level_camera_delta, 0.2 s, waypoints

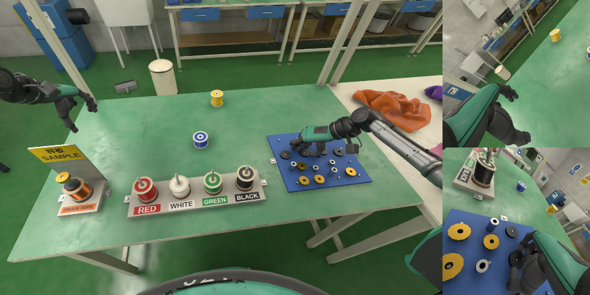R 305 563 429, 0 100 0, -91 0 42, 20, tips 16 22 107, 17 70 107, 6 44 70, -10 40 63, -21 39 57. L -416 400 438, 0 100 1, -16 1 -99, 74, tips 15 -2 125, 23 -91 125, 7 -91 125, -10 -40 66, -22 -39 59. Base. Head -8 49. Camera 569, 0 78 63, 100 -1 0

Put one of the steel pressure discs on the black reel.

R500490500500500500485t501505498i501495499m500500497r500500497l500500499 L500500500500500500499t500499500i500500500m500500500r500500500l500500500 B500500500 E499500
